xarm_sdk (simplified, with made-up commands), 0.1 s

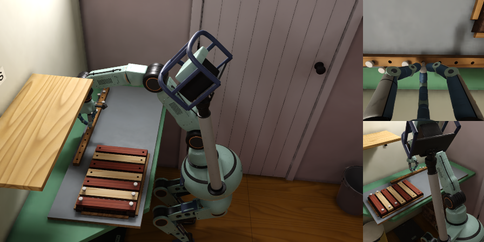R 530 -84 76, 0 0 -100, 58 81 0, 11, tips 0 -15 146, 12 7 146, -10 6 146. Base. Camera 182 1256 1262, -7 -76 -65, -100 3 6
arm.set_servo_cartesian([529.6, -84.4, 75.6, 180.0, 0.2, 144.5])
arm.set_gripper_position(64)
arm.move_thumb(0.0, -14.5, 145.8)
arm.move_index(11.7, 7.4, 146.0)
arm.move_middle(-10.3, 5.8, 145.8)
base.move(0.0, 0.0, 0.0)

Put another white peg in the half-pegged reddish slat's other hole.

arm.set_servo_cartesian([524.1, -64.4, 90.2, 180.0, 0.2, 144.6])
arm.set_gripper_position(0)
arm.move_thumb(0.0, -6.5, 141.8)
arm.move_index(0.7, -0.6, 140.0)
arm.move_middle(-0.3, -0.2, 139.8)
base.move(-0.2, 0.0, 0.0)
